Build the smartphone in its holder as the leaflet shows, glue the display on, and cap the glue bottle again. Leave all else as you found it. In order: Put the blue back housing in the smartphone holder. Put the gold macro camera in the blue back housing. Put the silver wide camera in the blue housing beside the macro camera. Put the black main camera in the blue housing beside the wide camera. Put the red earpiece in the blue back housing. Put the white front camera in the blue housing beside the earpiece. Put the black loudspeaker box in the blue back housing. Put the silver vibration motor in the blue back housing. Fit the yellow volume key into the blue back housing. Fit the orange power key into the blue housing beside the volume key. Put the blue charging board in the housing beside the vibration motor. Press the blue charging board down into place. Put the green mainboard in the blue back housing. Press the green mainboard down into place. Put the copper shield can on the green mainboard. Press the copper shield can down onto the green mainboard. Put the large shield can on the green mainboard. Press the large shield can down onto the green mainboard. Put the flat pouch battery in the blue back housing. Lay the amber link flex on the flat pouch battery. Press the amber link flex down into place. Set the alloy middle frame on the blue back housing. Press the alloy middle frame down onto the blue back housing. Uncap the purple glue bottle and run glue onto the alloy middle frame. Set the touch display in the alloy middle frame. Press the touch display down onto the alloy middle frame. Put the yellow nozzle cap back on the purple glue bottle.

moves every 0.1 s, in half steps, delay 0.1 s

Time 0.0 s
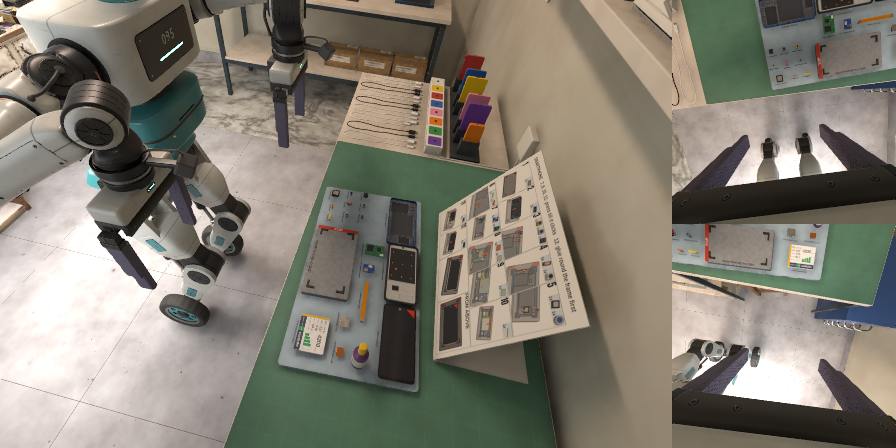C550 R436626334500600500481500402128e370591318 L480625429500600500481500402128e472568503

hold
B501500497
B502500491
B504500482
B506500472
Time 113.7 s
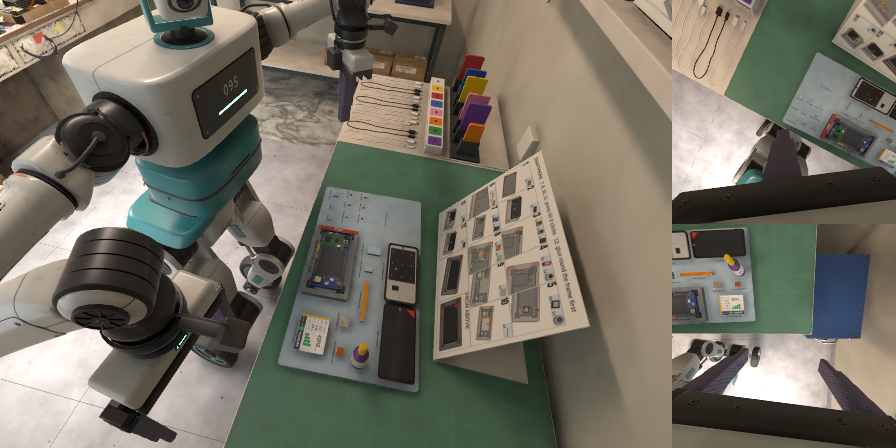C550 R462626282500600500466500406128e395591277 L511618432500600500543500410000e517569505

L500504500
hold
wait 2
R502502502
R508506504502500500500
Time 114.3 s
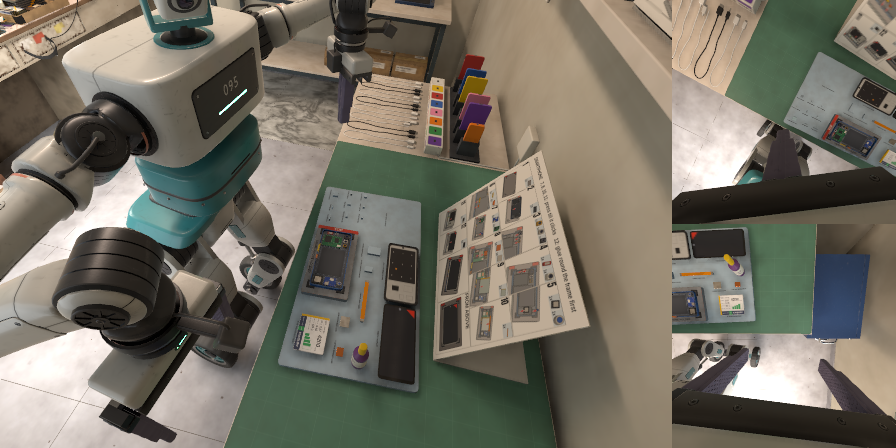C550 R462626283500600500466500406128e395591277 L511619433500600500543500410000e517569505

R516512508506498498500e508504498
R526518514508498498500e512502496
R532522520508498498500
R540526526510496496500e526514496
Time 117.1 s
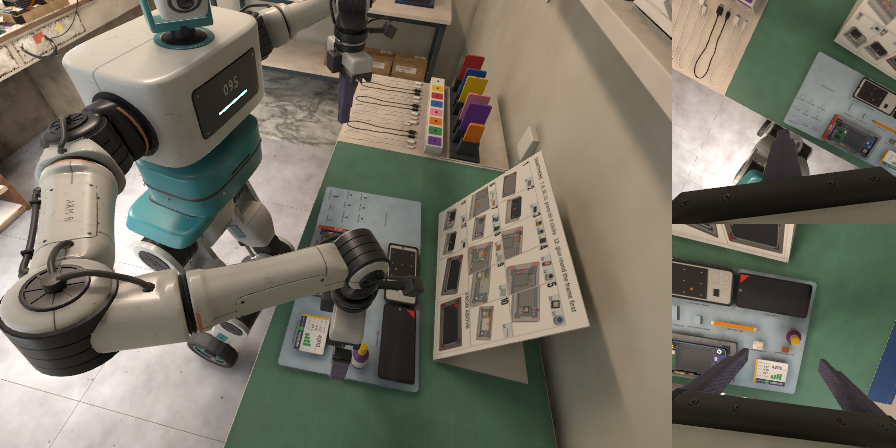C550 R513656310500600500486500401128e444578283 L511619433500600500543500410000e517569505

R500518500498500500460
R500536500498500500460
R498548500500500498460
R498550500500502498460
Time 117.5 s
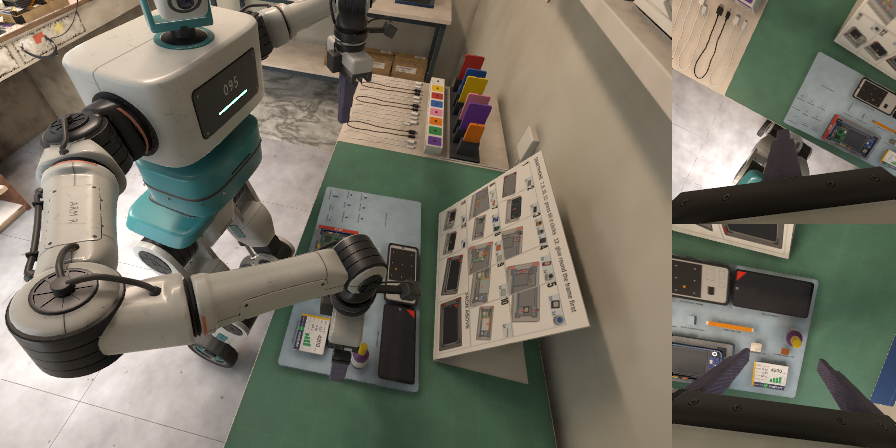C550 R513663310500600500486500401102e445581283 L511619433500600500543500410000e517569505

R498538498500502500460 L500500500
R500524500500500500460
R502512500500498500465
hold
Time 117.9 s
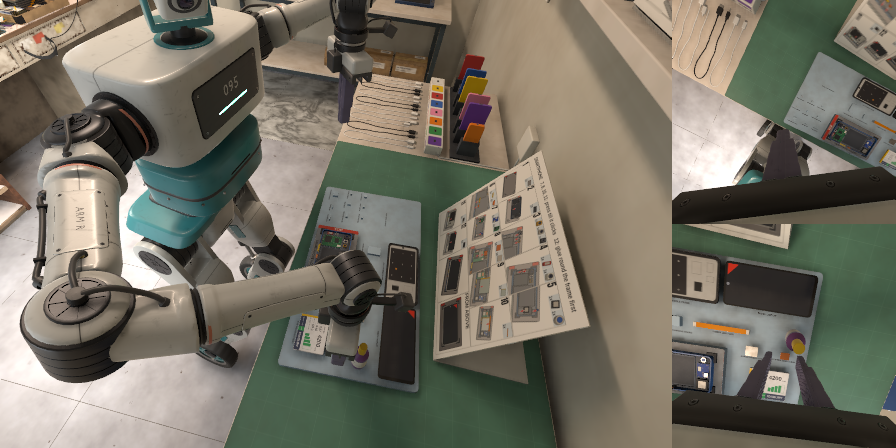C550 R513669310500600500485500401028e446583283 L511619433500600500543500410000e517569505

hold
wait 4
R500502498
R502504494
R502508496
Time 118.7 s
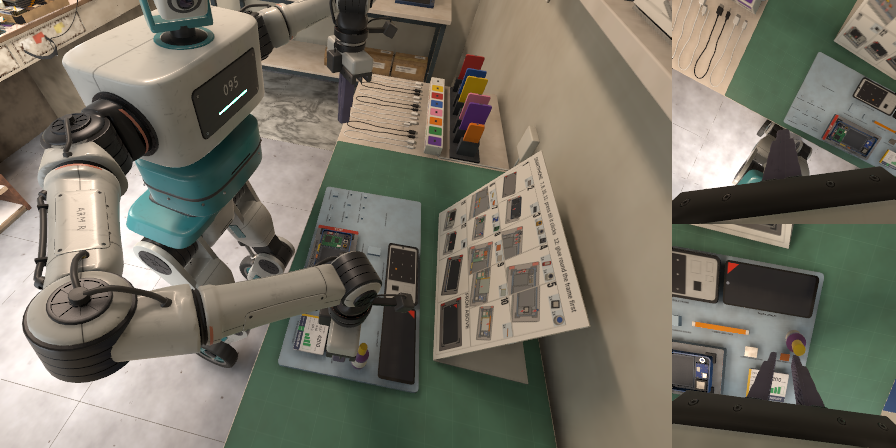C550 R513669310500600500486500401028e446583283 L511619433500600500543500410000e517569505

R500510500
R500510500
R500510500
hold
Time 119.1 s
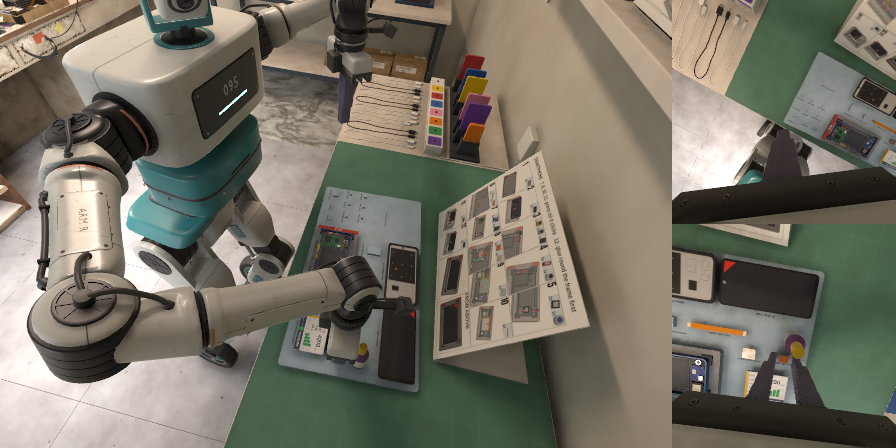C550 R514671309500600500486500401028e446585283 L511619433500600500543500410000e517569505

hold
R500500500500500500487
hold
hold
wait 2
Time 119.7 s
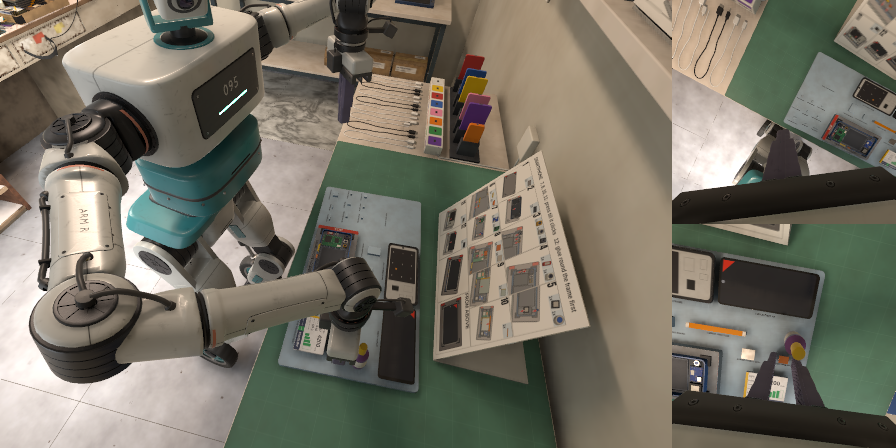C550 R514672309500600500486500401016e446585283 L511619433500600500543500410000e517569505

hold
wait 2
R500492500
R500484500
R500480500
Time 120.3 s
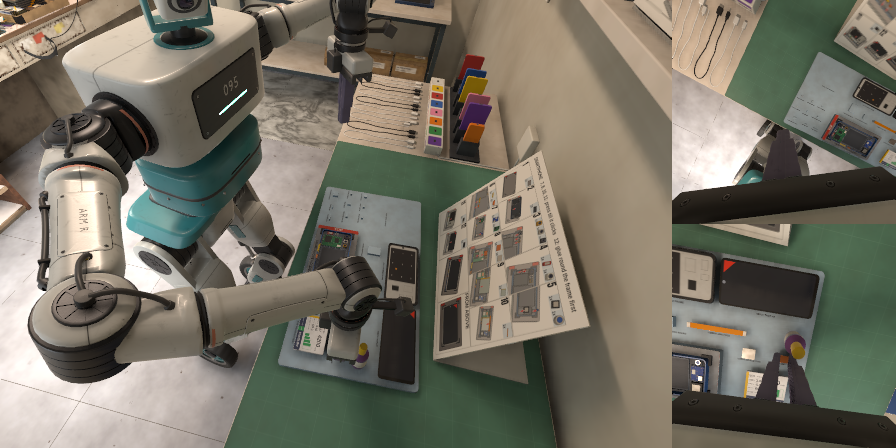C550 R514670309500600500486500401015e446584283 L511619433500600500543500410000e517569505

R500482500500500500513
hold
R500502498
hold
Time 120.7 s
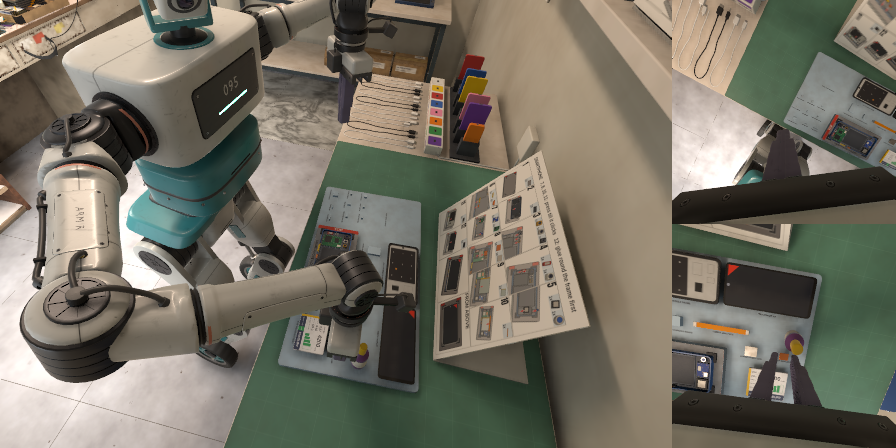C550 R514668309500600500486500401028e445583283 L511619433500600500543500410000e517569505

R500502500
hold
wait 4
R500510500
R500518500
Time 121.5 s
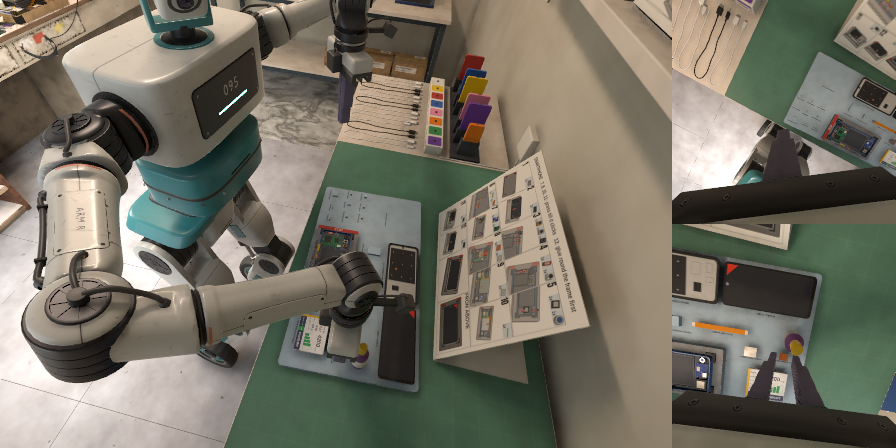C550 R514668309500600500486500401028e446584283 L511619433500600500543500410000e517569505

R500518500
R500510500
R500506500
hold
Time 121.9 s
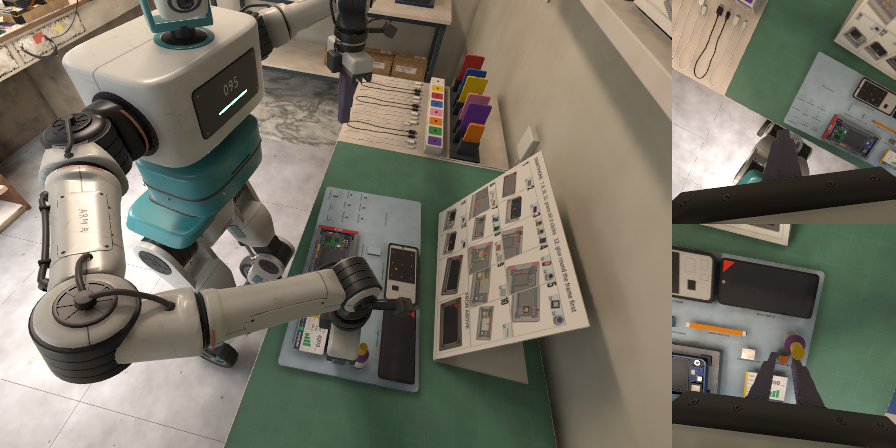C550 R514671309500600500486500401028e446585283 L511619433500600500543500410000e517569505

hold
R498500500500500500487
hold
R500498500
